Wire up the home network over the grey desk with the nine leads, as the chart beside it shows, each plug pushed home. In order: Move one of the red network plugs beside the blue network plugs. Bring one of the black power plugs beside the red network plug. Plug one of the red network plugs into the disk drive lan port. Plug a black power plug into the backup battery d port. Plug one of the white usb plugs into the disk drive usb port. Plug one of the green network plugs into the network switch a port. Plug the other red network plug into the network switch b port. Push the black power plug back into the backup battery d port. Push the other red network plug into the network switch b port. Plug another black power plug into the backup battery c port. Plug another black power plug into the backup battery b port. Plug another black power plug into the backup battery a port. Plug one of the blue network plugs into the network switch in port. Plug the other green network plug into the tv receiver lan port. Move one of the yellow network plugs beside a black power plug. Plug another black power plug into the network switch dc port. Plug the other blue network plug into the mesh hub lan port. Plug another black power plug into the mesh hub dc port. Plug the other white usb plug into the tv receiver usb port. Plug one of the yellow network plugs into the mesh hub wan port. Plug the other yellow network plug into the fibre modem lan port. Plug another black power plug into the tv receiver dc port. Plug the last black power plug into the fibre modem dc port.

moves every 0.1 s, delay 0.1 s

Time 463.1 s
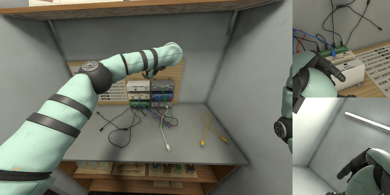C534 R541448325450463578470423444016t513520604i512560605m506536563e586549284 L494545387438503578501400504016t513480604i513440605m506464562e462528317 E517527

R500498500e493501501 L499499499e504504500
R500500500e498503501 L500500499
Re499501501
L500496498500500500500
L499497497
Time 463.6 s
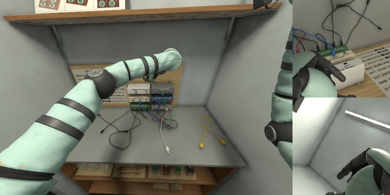C533 R542451327450464578470423444016t513520604i512560605m506536563e584551285 L494549389438503578501400505016t513480604i513440605m506464562e464531318 E517527

B501503498
B504513494
B509527488
B513539482
B516548478
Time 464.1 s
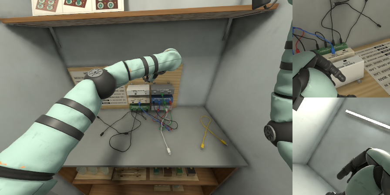C533 R541451327450463578470423444016t513520604i512560605m506536563e582551287 L493548389438502578502400504016t513480604i513440605m506464562e462531319 E517527

B518552476
B518552476
B516548478
B514540482
B510529487
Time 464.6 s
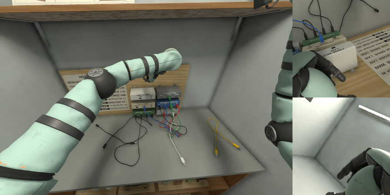C533 R542451327449464578469423445016t513520604i512560605m506536563e587551283 L495549388438503578501400505016t513480604i513440605m506464562e466531315 E517527

B505515493
hold
hold
hold
hold
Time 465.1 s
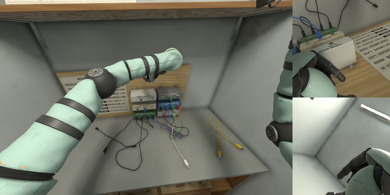C533 R542450326450463578470423444016t513520604i512560605m506536563e584551285 L495548388438502578502400504016t513480604i513440605m506464562e463531318 E517527

L495500501
hold
hold
R500498496
hold
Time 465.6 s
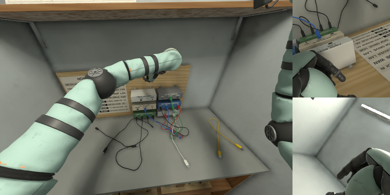C533 R542451327450464578470423444016t513520604i512560605m506536563e584551285 L494549388438503578501400505016t513480604i513440605m506464562e464531318 E517527

hold
E498510
E493535
E487563
E483581
